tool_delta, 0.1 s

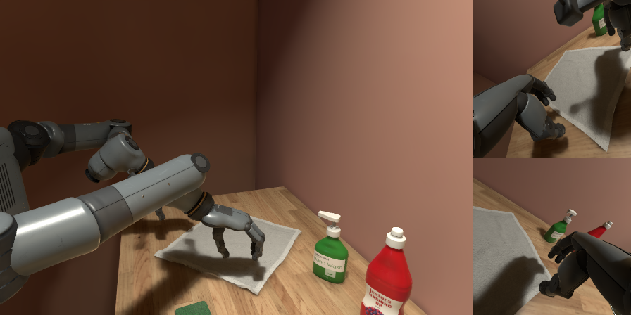R 5 433 611, 17 99 1, 98 -17 3, 50, tips 17 14 124, 27 80 125, 6 80 124, -16 81 121. L -177 417 766, 4 100 2, -85 5 -52, 50, tips 17 -14 123, 27 -80 125, 6 -80 124, -16 -80 121. Camera 1427, 0 32 95, 100 0 0

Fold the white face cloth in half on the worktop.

R506475486502498508501t500500500i500500500r500500500 L483482497501501515501t499500500i500500500m500500500r500500500
